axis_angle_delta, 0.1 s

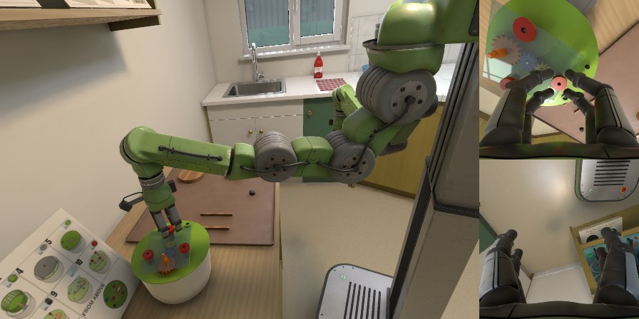R 251 -384 35, 0 0 -100, 0 100 0, 126, tips 18 -74 147, 18 74 147, -18 74 147, -18 -74 147. L 569 470 161, 0 1 -100, 89 -46 0, 16, tips 18 16 146, 18 -16 146, -18 -16 147, -18 16 147. Base. Camera 101 813 647, 45 -74 -49, -88 -46 -12

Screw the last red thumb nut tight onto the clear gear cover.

right position: 0.0 0.0 0.0; rotation: 0.99 0.11 -0.02 0.1; index: 0.0 0.0 0.0; middle: 0.0 0.0 0.0; ring: 0.0 0.0 0.0
left position: 0.0 0.0 0.0; rotation: 0.00 0.00 1.00 30.0; gripper: 1.5; thumb: 0.0 0.1 0.0; index: 0.0 -0.1 0.0; middle: 0.0 0.0 0.0; ring: 0.0 0.0 0.0
base: 0.0 0.0 0.0
